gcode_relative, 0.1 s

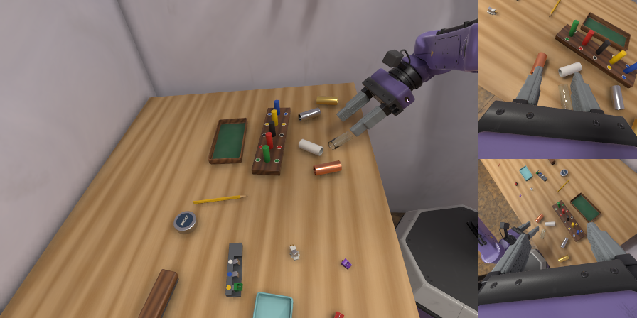R 513 -253 416, 40 55 -73, 79 -61 -2, 94. L 479 -34 97, 80 15 -58, 22 -97 5, 48. Camera 681 490 512, 9 -73 -67, -99 3 -17

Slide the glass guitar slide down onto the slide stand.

T2 G91 G1 X-3.5 Y-9.6 Z-4.6 A0.6 B0.5 C2.9 S48.1
